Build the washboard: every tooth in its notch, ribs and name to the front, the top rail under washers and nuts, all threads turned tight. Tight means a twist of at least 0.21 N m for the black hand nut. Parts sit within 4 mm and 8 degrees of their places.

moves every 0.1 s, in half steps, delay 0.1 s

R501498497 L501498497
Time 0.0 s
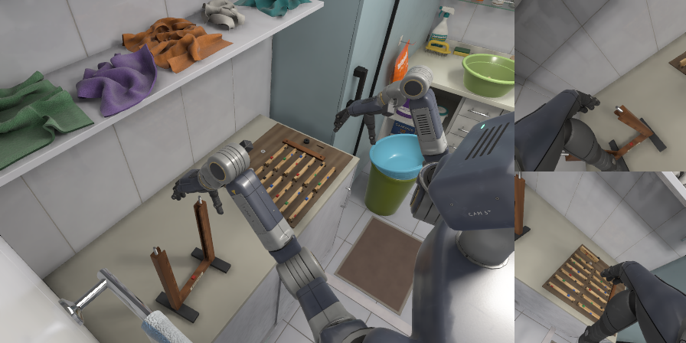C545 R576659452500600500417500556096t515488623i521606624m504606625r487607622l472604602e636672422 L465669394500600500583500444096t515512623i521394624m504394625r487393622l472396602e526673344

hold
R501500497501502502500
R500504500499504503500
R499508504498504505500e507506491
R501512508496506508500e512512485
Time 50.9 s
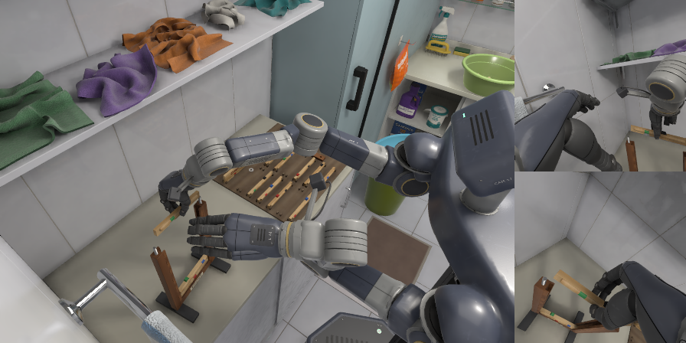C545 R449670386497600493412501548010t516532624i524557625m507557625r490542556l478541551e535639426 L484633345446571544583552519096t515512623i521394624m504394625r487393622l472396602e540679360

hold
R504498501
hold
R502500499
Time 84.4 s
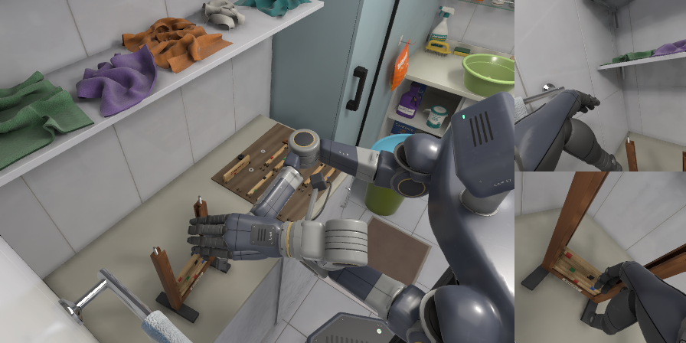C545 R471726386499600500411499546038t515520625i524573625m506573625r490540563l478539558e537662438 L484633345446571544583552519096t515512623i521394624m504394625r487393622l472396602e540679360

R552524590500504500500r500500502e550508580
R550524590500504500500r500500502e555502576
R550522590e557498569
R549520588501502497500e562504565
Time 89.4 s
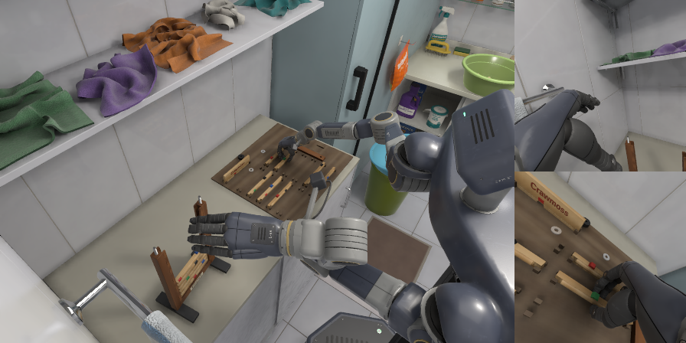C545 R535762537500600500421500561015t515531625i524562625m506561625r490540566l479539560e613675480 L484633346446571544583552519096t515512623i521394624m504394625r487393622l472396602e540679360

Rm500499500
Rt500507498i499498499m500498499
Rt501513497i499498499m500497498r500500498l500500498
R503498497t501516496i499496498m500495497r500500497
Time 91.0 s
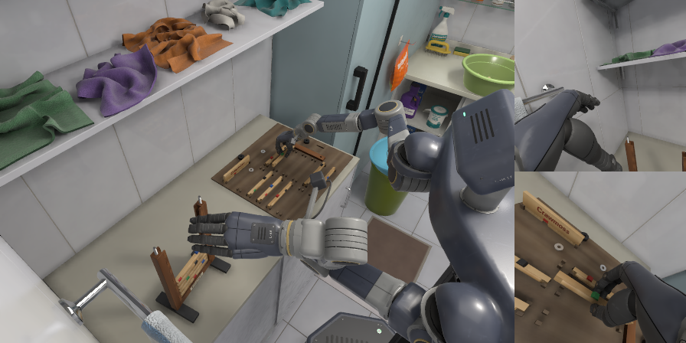C545 R532751533500600500421500561010t515534625i524559625m507559625r490541557l478541552e615663482 L484633346446571544583552519096t515512623i521394624m504394625r487393622l472396602e540679360

R450434429498496501500
R452436428
R452434428499498503500
R452434428497496503500e472450493
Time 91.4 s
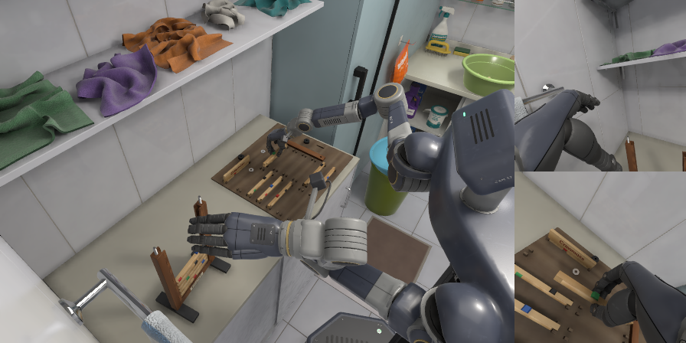C545 R522736518500600499419500559010t515534625i524559625m507559625r490542556l478542551e610648482 L484633346446571544583552519096t515512623i521394624m504394625r487393622l472396602e540679360

R452436428496496501500e469456492
R452436426498496501500e480484497
R454436425498496501500e485508501
R455438425e482514502
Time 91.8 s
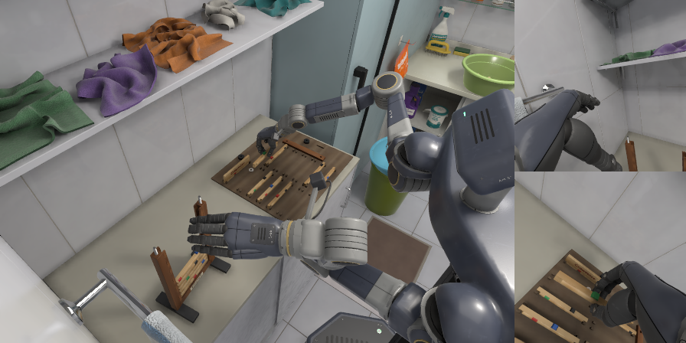C545 R509721500498600498417500556010t515534625i524559625m507559625r490542556l478542551e605639481 L484633346446571544583552519096t515512623i521394624m504394625r487393622l472396602e540679360

R457438424498498501500e473510501
R457436424498496501500e467514502
R459438423498496501500e462518501
R460440421498496501500e454512498
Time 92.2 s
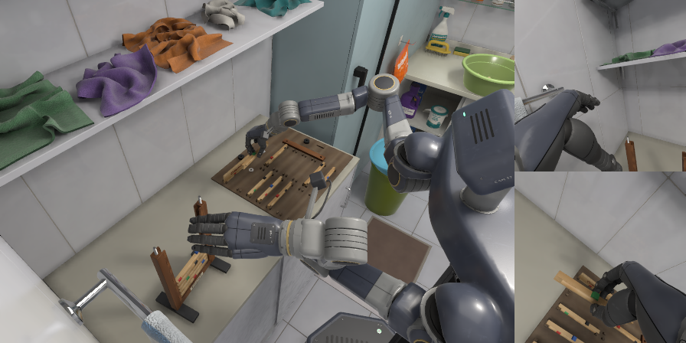C545 R501709486498600496416500555010t515534625i524559625m507559625r490542556l478542551e600642481 L484633346446571544583552519096t515512623i521394624m504394625r487393622l472396602e540679360

R460438421499496503500e449512495
R460438421e444516493
R462440420498496501500e438514488
R463440418e432516484
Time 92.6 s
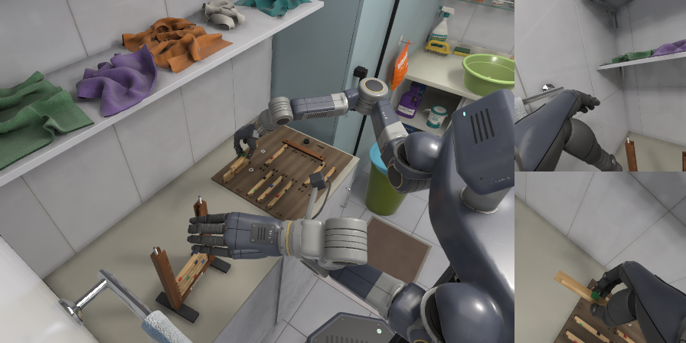C545 R490694467497600495415500552010t515534625i524559625m507559625r490542556l478542551e590644480 L484633346446571544583552519096t515512623i521394624m504394625r487393622l472396602e540679360

R463440418498496501500e430500477
R463440418e428500471
R465440417498496501500
R465444415
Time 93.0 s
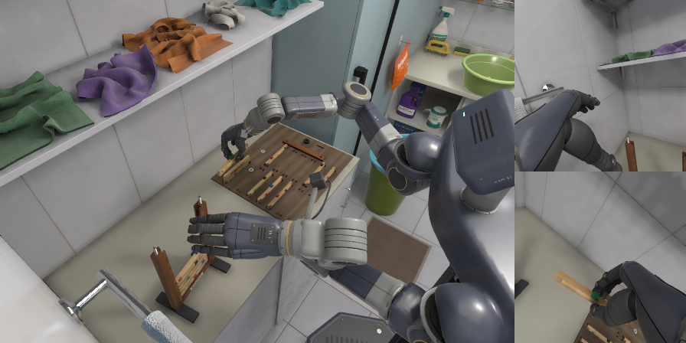C545 R482681449497600494414500550010t515534625i524559625m507559625r490542556l478542551e575645475 L484633346446571544583552519096t515512623i521394624m504394625r487393622l472396602e540679360

R462450414499498503500
R459458411499498503500
R456470408e433474439
R453480406e435476432
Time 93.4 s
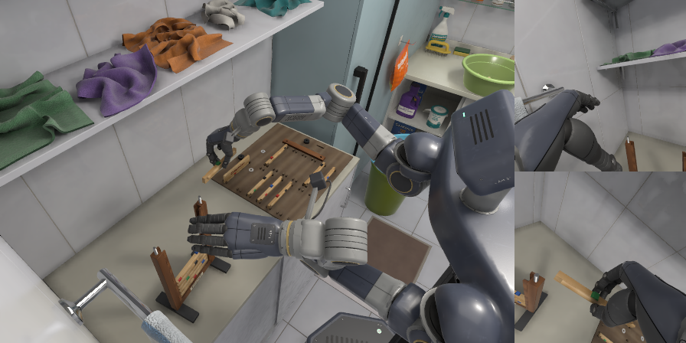C545 R473670430496600492412500548010t515534625i524559625m507559625r490542556l478542551e560641465 L484633346446571544583552519096t515512623i521394624m504394625r487393622l472396602e540679360

R452488405e437486427
R452496405e439492420
R452498405
R453498406
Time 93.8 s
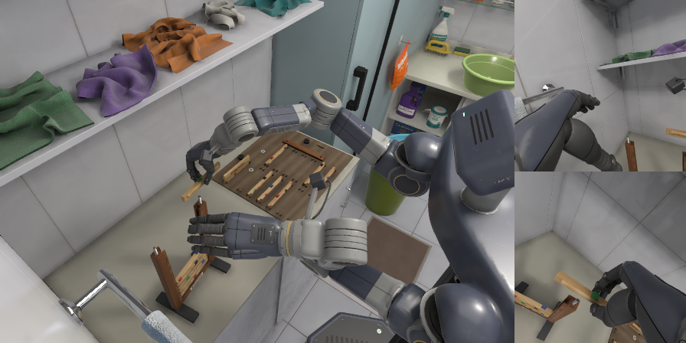C545 R462667410496600492412501548010t515534625i524559625m507559625r490542556l478542551e547636449 L484633346446571544583552519096t515512623i521394624m504394625r487393622l472396602e540679360

R454502410
R459508417
R472520440
R483528466e487510464
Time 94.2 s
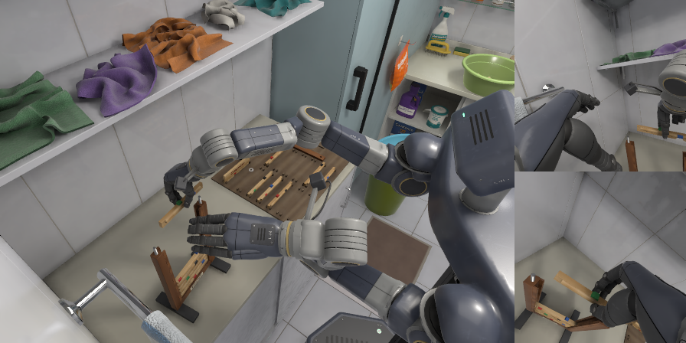C545 R451668390496600492412501548010t515534625i524559625m507559625r490542556l478542551e536637429 L484633345446571544583552519096t515512623i521394624m504394625r487393622l472396602e540679360

R493520488
hold
hold
hold
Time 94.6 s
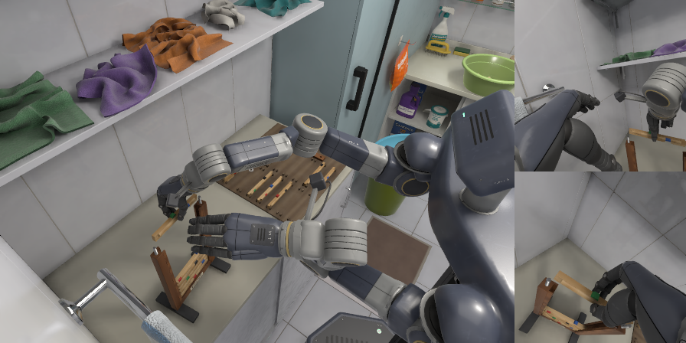C545 R448673386496600492412500548010t515534625i524559625m507559625r490542556l478542551e535639425 L484633345446571544583552519096t515512623i521394624m504394625r487393622l472396602e540679360

R504498499
hold
R504506499
R504518501
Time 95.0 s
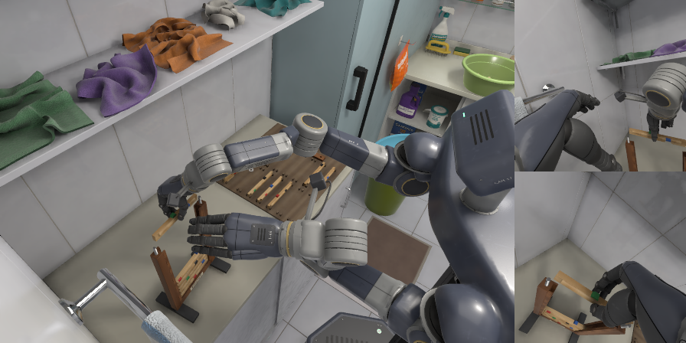C545 R449673386496600492412500548010t515534625i524559625m507559625r490542556l478542551e535639425 L484633345446571544583552519096t515512623i521394624m504394625r487393622l472396602e540679360

R504528501497500499500
R504530499
R504524499
R502518499
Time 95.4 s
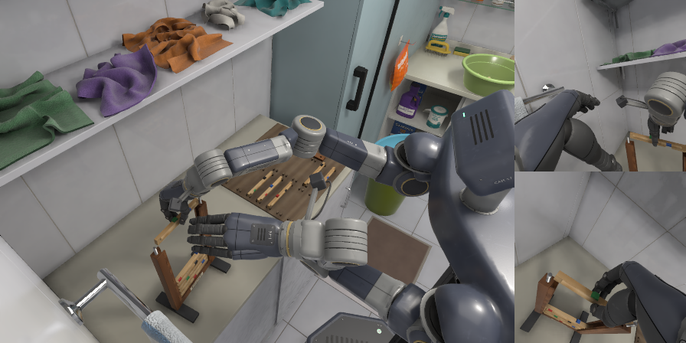C545 R449678386496600491412501548010t515534625i524559625m507559625r490542556l478542551e535642427 L484633345446571544583552519096t515512623i521394624m504394625r487393622l472396602e540679360

R503514501
R504510501
R505504502
Rt502512496r500501500
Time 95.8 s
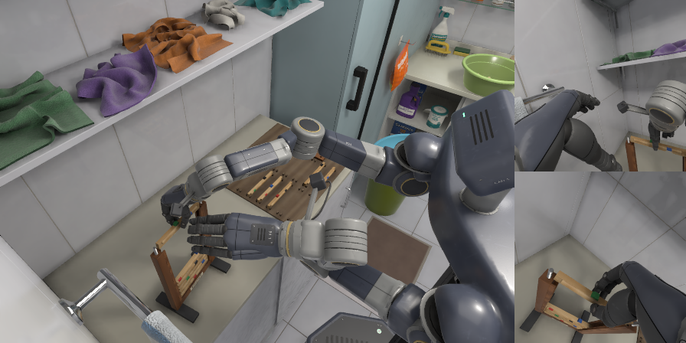C545 R449682386496600491412501548010t515534625i524559625m507559625r490542556l478542551e534644428 L484633345446571544583552519096t515512623i521394624m504394625r487393622l472396602e540679360

hold
hold
hold
hold
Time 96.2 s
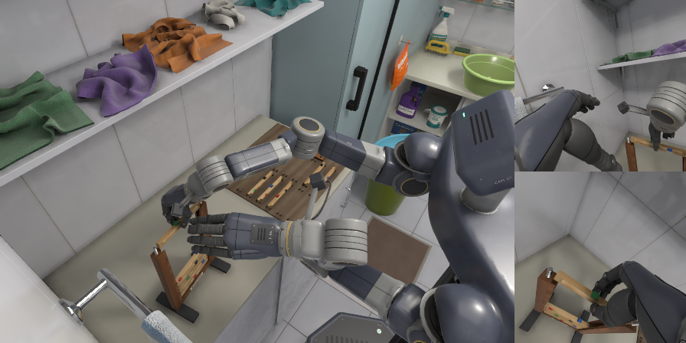C545 R449682386496600491412501548010t515534624i524559625m507559625r490543556l478542551e535644428 L484633345446571544583552519096t515512623i521394624m504394625r487393622l472396602e540679360

R504500501
hold
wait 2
R504502499504500499500
R504506499506500500500
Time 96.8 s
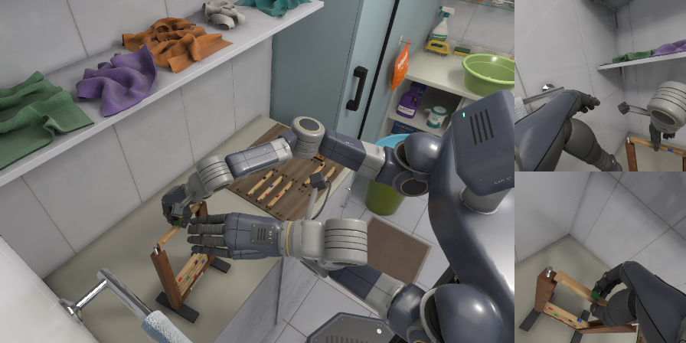C545 R449682386496600491412501548010t515534624i524559625m507559625r490543556l478542551e535644429 L484633345446571544583552519096t515512623i521394624m504394625r487393622l472396602e540679360

R501510497508500499500
R501512497508500497500
R501518497507500495500
R503528497507500495500
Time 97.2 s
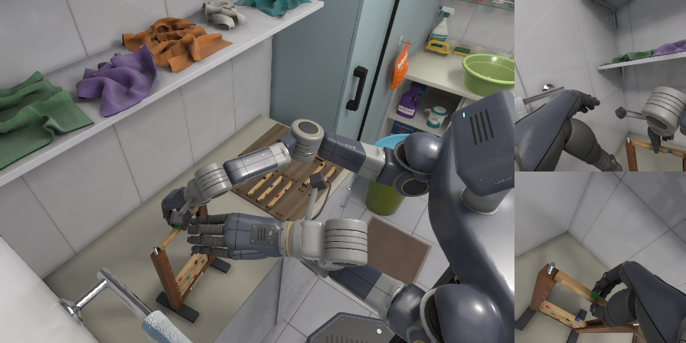C545 R449685386498600497412500548010t515534624i524559625m507559625r490543556l478542551e534644426 L484633345446571544583552519096t515512623i521394624m504394625r487393622l472396602e540679360

R504548499e496518495
R502566499e497530503
R502582499e498538505
R504592499
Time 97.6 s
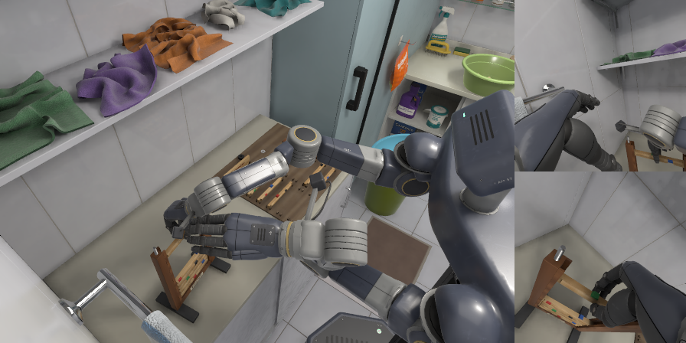C545 R449697386500600499412500548010t515534624i524559625m507559625r490543556l478542551e533649425 L484633345446571544583552519096t515512623i521394624m504394625r487393622l472396602e540679360

R504594499
R502594499
R502586499e500542494
R504574499e498534490
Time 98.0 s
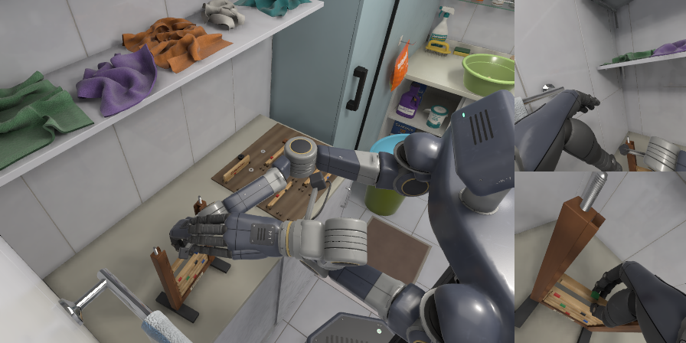C545 R449718386500600499412501548010t515534624i524559625m507559625r490543556l478542551e533659426 L484633345446571544583552519096t515512623i521394624m504394625r487393622l472396602e540679360

R504552499
R504532499
R504516499
hold
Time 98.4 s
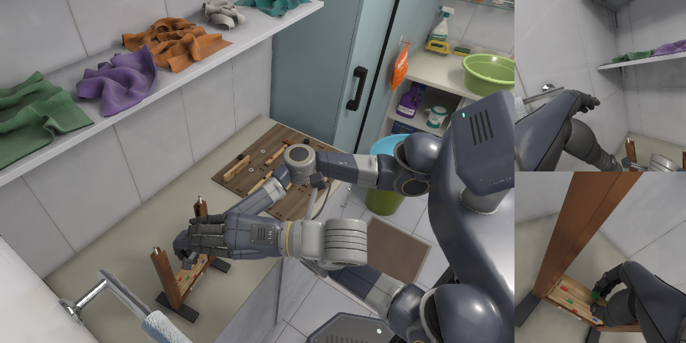C545 R449728386500600499412500548010t515534624i524559625m507559625r490543556l478542551e533665424 L484633345446571544583552519096t515512623i521394624m504394625r487393622l472396602e540679360

hold
R502498499t501505499i500497499m499497499
Rt500499500i500499500m500499500
R502496499t500499500i500502500m500501500
R504492499t500498500i500503500m500503500
R504472499t500497500i500504500m500504500
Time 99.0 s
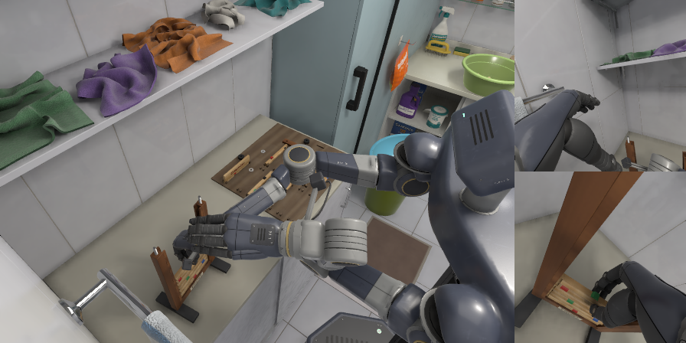C545 R449729386500600499412500548012t515532625i524559626m507559625r490543556l478542551e533665424 L484633345446571544583552519096t515512623i521394624m504394625r487393622l472396602e540679360

R506454498t500493500i500508500m500508500r500499502l500499501
R524458491t500489500i500511500m500511500r500497503l500500503
R545474484r500498506l500499503e502482518
R569488479r500499504l501498506e509486531
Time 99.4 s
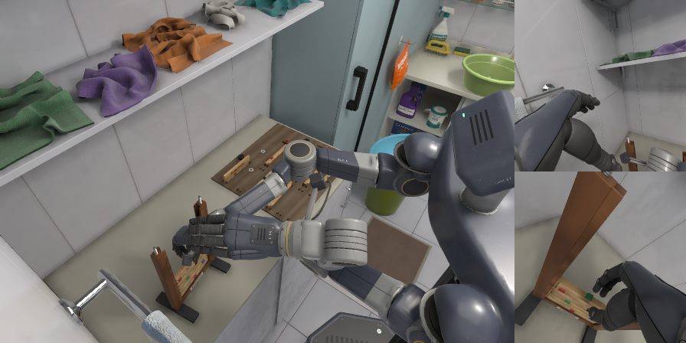C545 R451722385500600499412500548027t515526625i524568625m507568625r490541558l478541552e533662426 L484633345446571544583552519096t515512623i521394624m504394625r487393622l472396602e540679360

R584496480r500500503e510492534
R582506508r500500502l500500503e518498549
R571516542500502500500r500500502l500500502e525508561
R560522572i499500500r500500502e536508576
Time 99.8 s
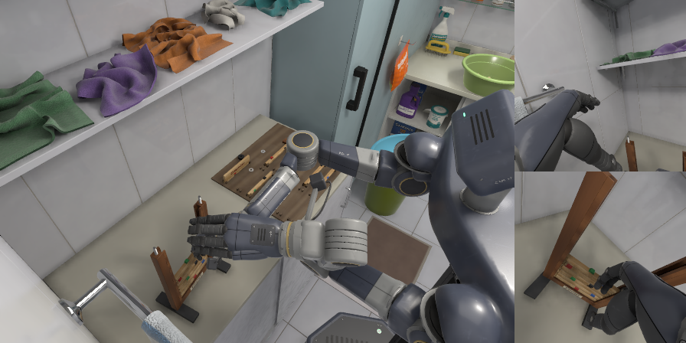C545 R467721383499600500412500548038t515520625i524573625m507573625r490540562l478540558e536660435 L484633345446571544583552519096t515512623i521394624m504394625r487393622l472396602e540679360

R554528589499502498500r500500502e547510583
R551528594499504498500r500500502e552510579
R551528594l501500501e560508578
R546524596502502499500e565502574
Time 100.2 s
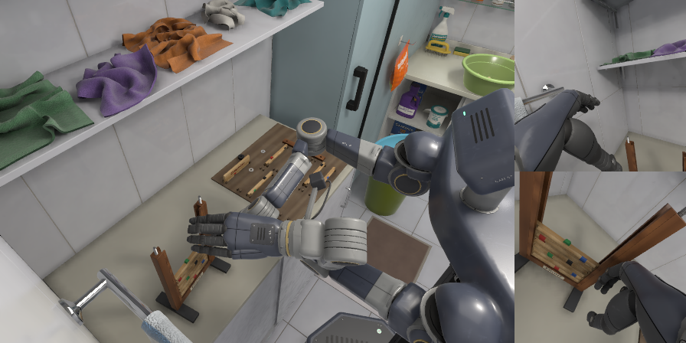C545 R478725398499600499413500550038t515520625i523573625m507573625r490540565l478539559e546661453 L484633346446571544583552519096t515512623i521394624m504394625r487393622l472396602e540679360

R539520601502502499500e569502566
R533516603502504499500e571502559
R527512603e572500552
R521510605500502500500e572494546
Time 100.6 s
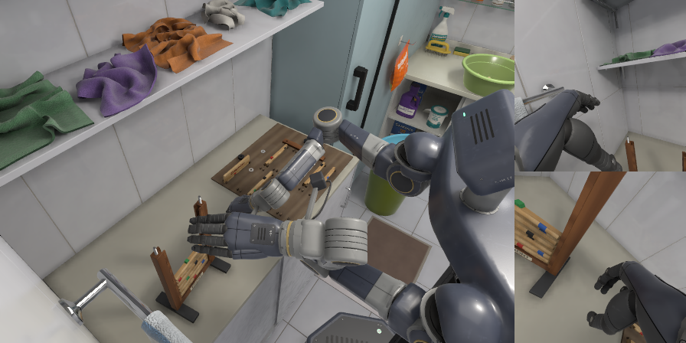C545 R488731423500600500415500552038t515520625i523573625m507573625r490540566l479539560e561662468 L484633346446571544583552519096t515512623i521394624m504394625r487393622l472396602e540679360

R518508606500502500500e569492538
R518506608500504500500e567496531
R524506606e565496525
R531508603500504500500e566492523
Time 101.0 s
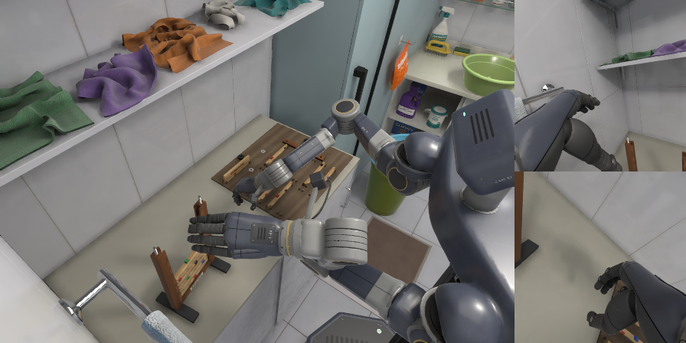C545 R492733444500600500415500553038t515520625i523573625m507573625r490540566l479539560e577661477 L484633346446571544583552519096t515512623i521394624m504394625r487393622l472396602e540679360

R539506601e566496518
R548508595502502499500e572494516
R557510592502502499500e572494512
R567510584500504500500e576490509
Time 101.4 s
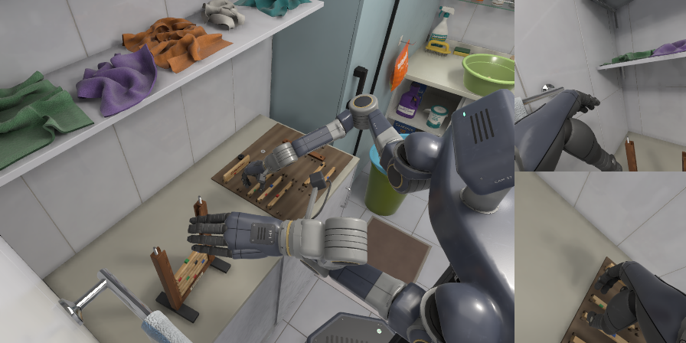C545 R500736470500600500417500555038t515520625i523573625m507573625r490540566l479539560e593659482 L484633346446571544583552519096t515512623i521394624m504394625r487393622l472396602e540679360

R577510576e578494503
R582510568500502500500e581494500
R588512561500504500500e576490493
R595512555e579490488
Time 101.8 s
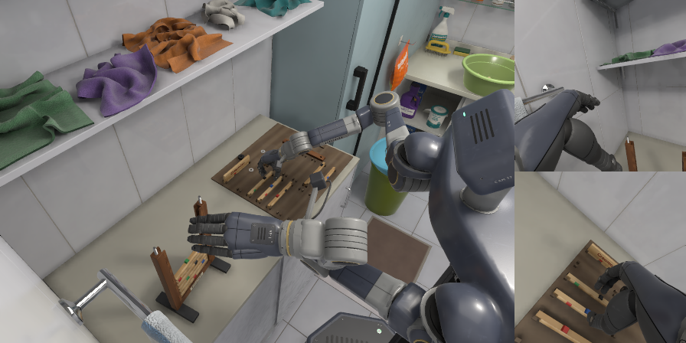C545 R516739488500600499418500557038t515520625i523573625m507573625r490540566l479539560e611657483 L484633346446571544583552519096t515512623i521394624m504394625r487393622l472396602e540679360

R599512549502502499500e581488483
R599512545502502499500e573484480
R601512542500504500500e564478477
R601512542e557470475
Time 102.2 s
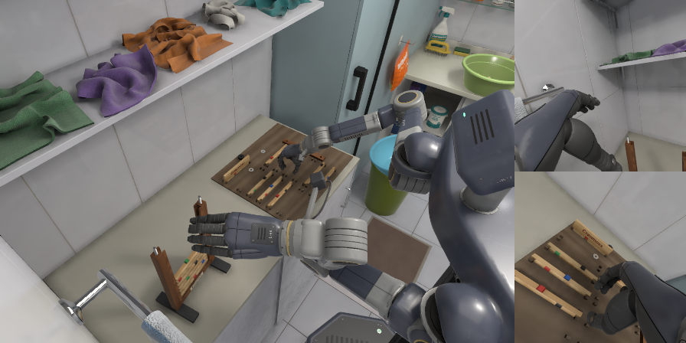C545 R538742500500600500419500559038t515520625i523573625m507573625r490540566l479539560e629654479 L484633346446571544583552519096t515512623i521394624m504394625r487393622l472396602e540679360

R598514541500502500500e545468477
R594516540500504500500
R583522534
R555534522
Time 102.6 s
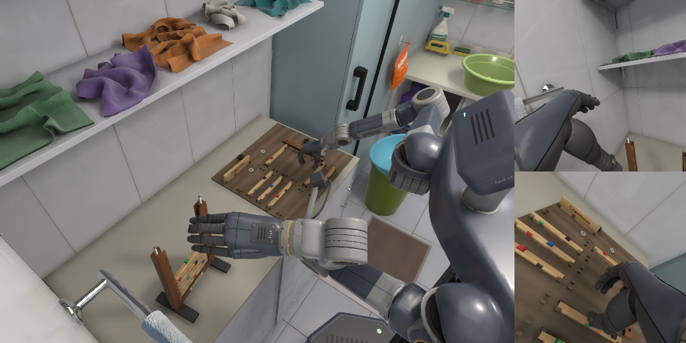C545 R557745508500600500420500560038t515520625i523573625m507573625r490540566l479539560e640648474 L484633346446571544583552519096t515512623i521394624m504394625r487393622l472396602e540679360

R528542511
R511530502
hold
R501498497
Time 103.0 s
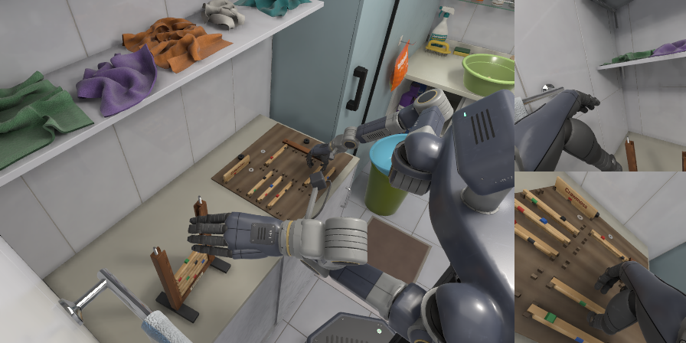C545 R567753513500600500421500561038t515520625i523573625m507573625r490540566l479539560e642650473 L484633346446571544583552519096t515512623i521394624m504394625r487393622l472396602e540679360

hold
hold
hold
hold
R499498496
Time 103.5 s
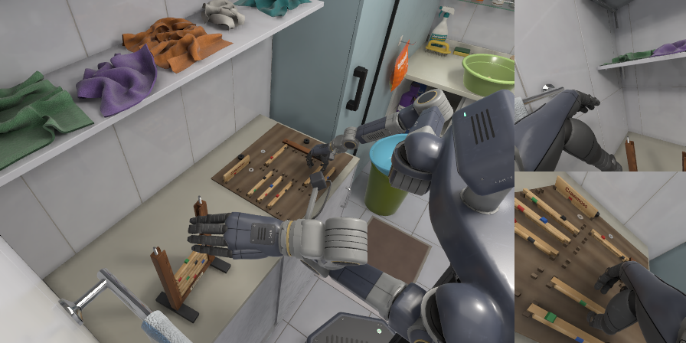C545 R567753513500600500421500561038t515520625i523573625m507573625r490540566l479539560e642650473 L484633346446571544583552519096t515512623i521394624m504394625r487393622l472396602e540679360

hold
hold
hold
R501514497t500506500i500495500m500495500
R499528498
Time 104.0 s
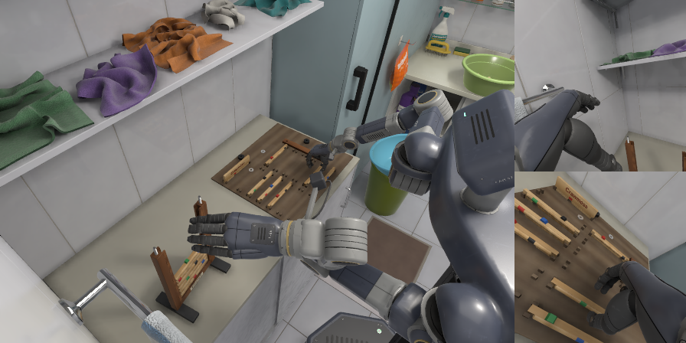C545 R567753513500600500421500561038t515520625i523573625m507573625r490540566l479539560e642650473 L484633346446571544583552519096t515512623i521394624m504394625r487393622l472396602e540679360

R499532498i500495500m500495500
R501526497t500505500i500495500m500495500e497528503
R501520497t500504500i500495500m500495500e494520502
R501514497t500505500i500495500m500495500e500514500
